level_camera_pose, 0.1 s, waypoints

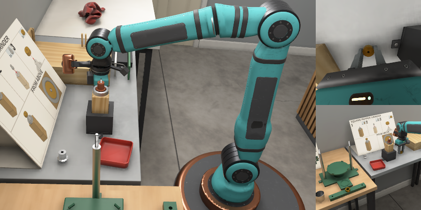R -129 709 990, 0 100 0, 21 0 -98, 31. Camera 724, 7 58 81, 99 -12 0
R468677498500600500521500402031

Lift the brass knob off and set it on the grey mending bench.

R468677497500600499521499402048
